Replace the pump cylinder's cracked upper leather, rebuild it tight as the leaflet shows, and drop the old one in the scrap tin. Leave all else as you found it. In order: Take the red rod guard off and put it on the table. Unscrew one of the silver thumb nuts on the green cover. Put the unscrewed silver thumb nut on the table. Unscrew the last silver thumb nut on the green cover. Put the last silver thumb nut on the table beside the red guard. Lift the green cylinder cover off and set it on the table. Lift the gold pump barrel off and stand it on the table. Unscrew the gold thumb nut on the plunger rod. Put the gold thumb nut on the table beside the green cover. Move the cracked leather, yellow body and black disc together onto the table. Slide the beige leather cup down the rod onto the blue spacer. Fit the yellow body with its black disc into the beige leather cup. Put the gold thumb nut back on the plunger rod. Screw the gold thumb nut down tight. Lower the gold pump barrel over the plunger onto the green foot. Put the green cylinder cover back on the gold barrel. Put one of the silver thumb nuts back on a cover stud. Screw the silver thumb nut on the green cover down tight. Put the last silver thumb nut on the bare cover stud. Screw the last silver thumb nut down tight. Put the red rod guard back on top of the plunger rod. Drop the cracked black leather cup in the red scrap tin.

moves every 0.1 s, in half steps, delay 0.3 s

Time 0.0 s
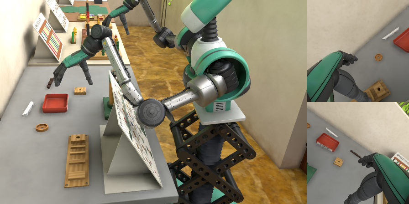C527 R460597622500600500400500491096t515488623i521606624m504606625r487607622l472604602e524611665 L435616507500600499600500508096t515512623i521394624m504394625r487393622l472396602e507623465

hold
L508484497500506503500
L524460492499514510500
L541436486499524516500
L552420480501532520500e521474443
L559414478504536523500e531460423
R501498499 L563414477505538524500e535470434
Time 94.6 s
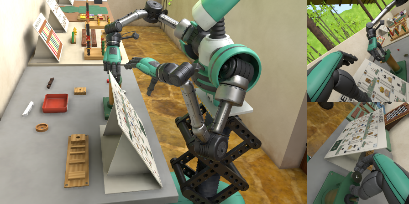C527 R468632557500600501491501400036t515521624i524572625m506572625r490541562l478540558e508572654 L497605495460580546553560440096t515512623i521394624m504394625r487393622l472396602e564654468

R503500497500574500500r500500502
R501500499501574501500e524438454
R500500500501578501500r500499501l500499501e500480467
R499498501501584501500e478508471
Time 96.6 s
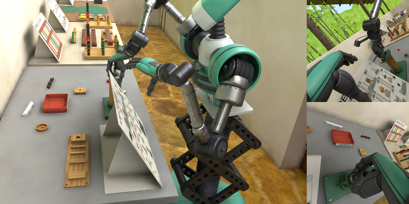C527 R468632557500600500413500549028t515524625i524567625m506568625r490540566l478539560e510549621 L497605495460580546553560440096t515512623i521394624m504394625r487393622l472396602e564655468

R500498503497386500500t504541480r500500497l501500497
R499498501499394501500t503540481i497479493r500500497e509546596
R500498500499402501500t502536484i497481493m500483493l500500498
R500498500497408500500t501530488i497485495m500487495r500501497l500500498
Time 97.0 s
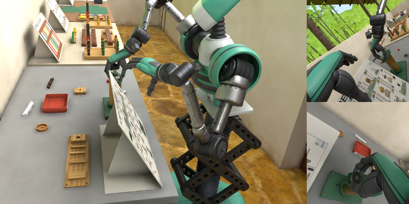C527 R469632557501600500403501476022t517528624i524565625m506565624r490540563l479539557e512554641 L497604495460580546553561440096t515512623i521394624m504394625r487393622l472396602e564654468

R500498500497412500500t500522493i497489497m500490497l500500498e485582554
R499496501497414500500t499516496i498492498m500493498r500501497l500501498e474604542
R499498504497410500500t499510498i499495499m500495499l500501498e467614521
R499498504499406501500t499507498i499496499m500497499r500501498e464608494
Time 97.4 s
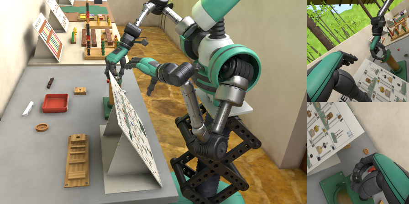C527 R469632557500600501441501419023t516528624i524566625m506566625r490541559l479539554e511567655 L497605495460580546553560440096t515512623i521394624m504394625r487393622l472396602e564654468

R499498504499400501500t498505498i499497499l500501499
R500500503499392499500i499495499r500502499
R500498503499386499500t499509498i499492498m500493498r500501500
R500498503500384500500t500517495i499487497m500489496l501500501
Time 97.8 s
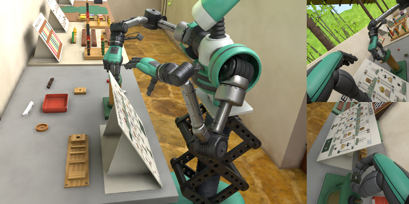C527 R469632557500600500506500400025t516528624i524568626m506568625r490541557l478540552e503588655 L497605495460580545553560440096t515512623i521394624m504394625r487393622l472396602e564654468

R500500503499384501500t503528490i498482494m500483493e464500398
R500500503500386500500t503528489l500501500
R500498503501390501500t504526491i497485495l500501499e483488396
R501498501501398501500t504524492i497487496m500485494r499501499e491476407
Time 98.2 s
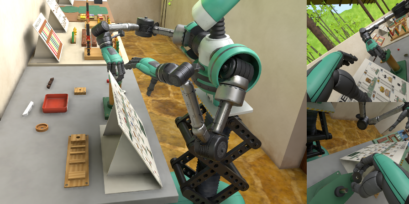C527 R469632557500600499579499439023t514529624i524566625m506568625r490542557l479541552e495593636 L497605495460580546553560440096t515512623i521394624m504394625r487393622l472396602e564654468

R501500501501404501500t504522493i498488496m500488495e503454423
R501500501500404500500t504518494i499491497m500490496e516420427
R501500501500404500500t503515496i499493498m500492497e525408430
R501500501500428500500t503514497i499494499m500494498e525436452
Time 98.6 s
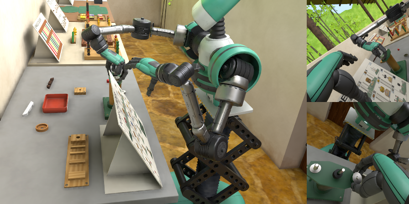C527 R469632557500600500599500512023t514528624i523565625m506567625r490543556l478542551e493587616 L497605495460580546553560440096t515512623i521394624m504394625r487393622l472396602e564655468

R502498504500466500500t502515496i499493498m500493497
Rt501517495m500493497
R500500503m500494498
hold
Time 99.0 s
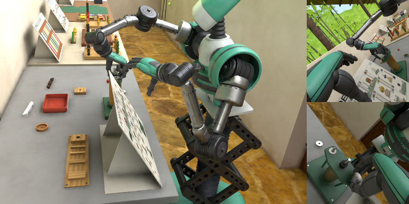C527 R469631557501600500581500559024t516526624i523565625m506565625r489543556l478542551e497574606 L497605495460580546553560440096t515512623i521394624m504394625r487393622l472396602e564655467

R501500501501502501500t501508498i499497499m500497499
R500500503500506500500t501500500i499500500m500499500
R500500503500536500500t501499500i500501500m500501500
R501500501500580500500t501499500i500502500m500502500e494504536
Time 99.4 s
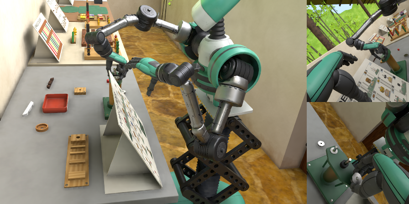C527 R468631557500600500580500559024t515526624i524565625m506566625r489543556l478542551e497574606 L497605495460580546553560440096t515512623i521394624m504394625r487393622l472396602e564655467

R501500501500608500500t501498500i500502500m500502500
R501500501500616500500t500497500i500503500m500503500
R501498501499618499500t500497500i500503500m500503499e497530612 Le501500501
R501496499499618499500e503546623
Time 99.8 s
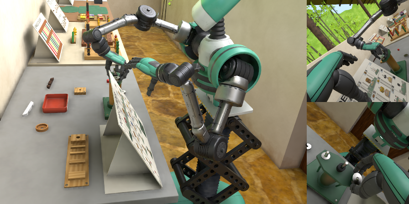C527 R469632557499600501599500514029t515524624i523567625m506569625r489543556l478542551e496574613 L497605495460580546553560440096t515512623i521394624m504394625r487393622l472396602e564655468

R500496500499618499500i500502500m500501500r500499502l500499501
R500496500499620499500i500502500r500498506l501498505
R501494499497620500500r500499504l500499504e546476598
R503496497497618500500m501500500l500500503
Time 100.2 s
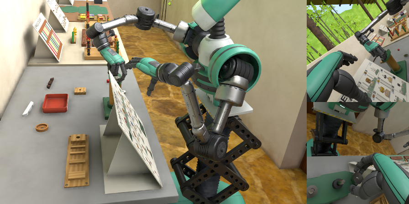C527 R468632557500600502575501434035t515521624i523570625m506571624r489543557l478542551e497580636 L497605495460580546553560440096t515512623i521394624m504394625r487393622l472396602e564655468

R503496497497610500500r500500502l500500502e550454558
R503498497497598500500r500499503e546440530
R501496496497590500500r500500502
R500496494497582500500r500499501e542414482
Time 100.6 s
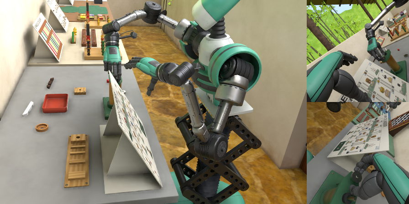C527 R469632557500600502500502400036t515521624i523572625m506572625r490542561l478540556e507572653 L497605495460580546553560440096t515512623i521394624m504394625r487393622l472396602e564655468

R503496494497576500500r500499501l501500501
R503496497499572501500r500500502l501499502e535420451
R503498497500574500500r500500502e516454457
R501500499500580500500e492490468
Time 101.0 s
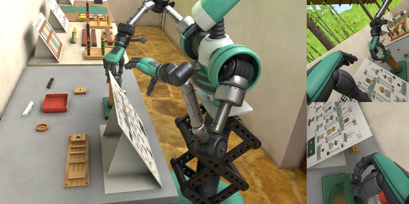C527 R468632557501600500442501419036t515521624i523572625m507572625r490540564l478540557e516555650 L497605495460580546553560440096t515512623i521394624m504394625r487393622l472396602e564655468

R499500499501584501500i500501500l500500501e471514470
R499498499501596501500e456526456
R500496497500608500500
R501500496501614499500
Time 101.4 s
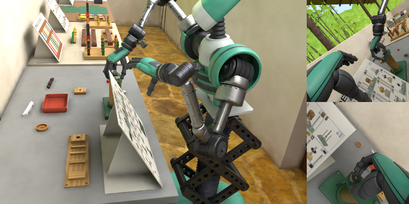C527 R468632557501600500406501465036t515521624i523572625m507572625r490540566l479539559e515551642 L497605495460580546553560440096t515512623i521394624m504394625r487393622l472396602e564655468

R504498496501610499500
R506500497501572499500t500501500
R504500498501528499500
hold
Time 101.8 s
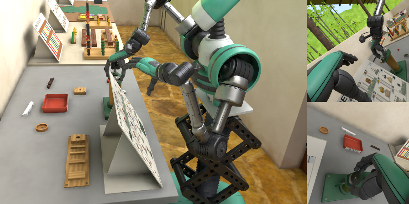C527 R468631557500600499410500544037t515521624i523573625m507572625r490540566l478539560e509551624 L497605495460580545553560440096t515512623i521394624m504394625r487393622l472396602e564655468

hold
R501500499500496500500t500502500i500499500m500499500
R500500497500494500500t500505500i500496500m500496500
R500500500500492500500
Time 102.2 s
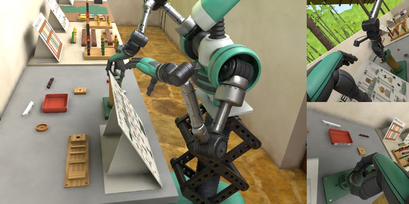C527 R468631557500600500417500555036t515521624i523573625m507572625r490540566l478539560e509551621 L497605495460580545553560440096t515512623i521394624m504394625r487393622l472396602e564655468

R500498500500484500500t500504500i500496500m500496500e505494510
R499498501500448500500t500499500i500496500m500497500
R500500503500408500500t500505499i500499500m500499500e510508586
R500500503497390500500t501523493i499492498m499492497r500500498l501500498
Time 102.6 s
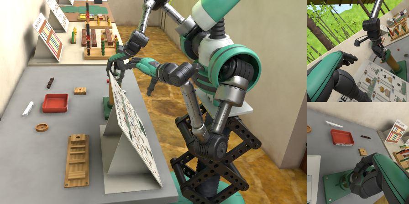C527 R468631556500600500413500549029t515525625i523569625m507568625r490540566l478539560e509551622 L497605495460580546553560440096t515512623i521394624m504394625r487393622l472396602e564655468

R501498501497386500500t503539484i498484495m499484493r500500497e512538610
R501498501499394501500t504543479i498479492m499481491l501500497
R499498501497402503500t503540481r500500497
R499498499497408500500t502538483r500500497l501500498
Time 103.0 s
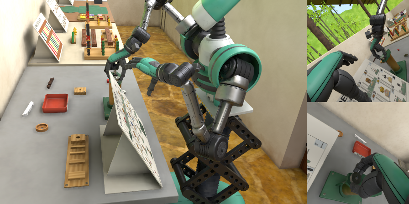C527 R469632557501600500403501476024t517528624i523567625m506566624r490540564l479539558e511556642 L497605495460580546553560440096t515512623i521394624m504394625r487393622l472396602e564654468

R499496499497412500500t501533486i497482494m500484493l500500498e490570546
R500496500497414500500t500527490i497487496m500488495r500500497l500500498e478594535
R499496501497410500500t500520494i497491498m500491497l500500498e468610519
R500496503499406501500t500515496i498494498m500493498r500501497l500501498e467602497
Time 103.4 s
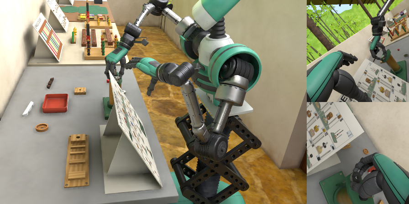C527 R469632557501600501441501419022t516528624i525566625m506566624r490540561l479539555e510568655 L497605495460580546553560440096t515512623i521394624m504394625r487393622l472396602e564654468

R499498504499400501500t499511497i499494499m500495499l500501498
R500498503499392501500t499509498i499494499r500501498l500501498
R500498503499386499500i499491498m500492497r500501498
R500498503499384499500t499513496i498490497m500490496l500501499e459516409
